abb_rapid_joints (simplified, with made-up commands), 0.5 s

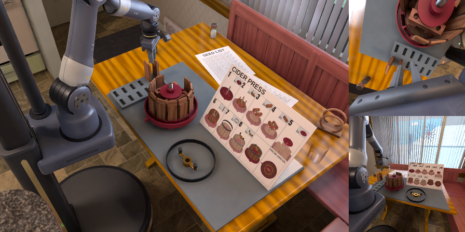R joints -25 33 90 -1 57 69, 462 183 956, 0 -1 -100, -70 -72 1, 22. Torso joints 513. Base. Camera -15 -916 1862, 32 60 -73, 88 -48 0
MoveAbsJ [-24.7,33.4,89.7,-0.7,57.0,69.4], v10, fine, tool0;
g_MoveTo 21.7;
Set_torso [513.0];
Set_base [0.0,0.0,0.0];

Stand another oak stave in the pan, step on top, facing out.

MoveAbsJ [-31.9,40.3,84.6,-0.4,55.2,113.2], v150, fine, tool0;
Set_base [-0.2,0.0,0.0];
